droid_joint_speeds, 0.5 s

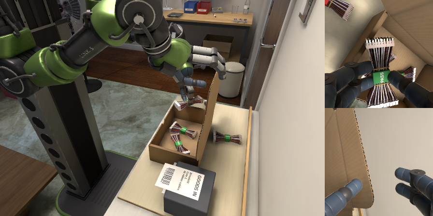R joints -6 0 124 28 -111 6, 531 -73 1108, 71 45 -54, 66 -16 73, 44, tips 0 -31 145, 12 30 146, -12 30 146. L joints -2 -17 108 55 -59 104, 444 99 915, 27 -26 -93, 47 -81 36, 17, tips 0 20 144, 12 -16 146, -12 -12 146. Torso joints 756. Base. Camera 584 -501 1333, -30 74 -60, 93 37 -2

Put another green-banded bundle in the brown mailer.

[0.00, 0.00, 0.00, 0.00, 0.00, 0.00, 0.65, 0.000, 0.000, 0.000, 0.000, 0.000, 0.000, 0.000, 0.000, 0.000, -0.63, 0.25, -0.40, -0.28, 0.33, 0.18, 0.98, 0.000, 0.000, 0.000, 0.000, 0.003, -0.001, 0.000, 0.002, 0.000, 0.000, 0.000, 0.000, 0.000]
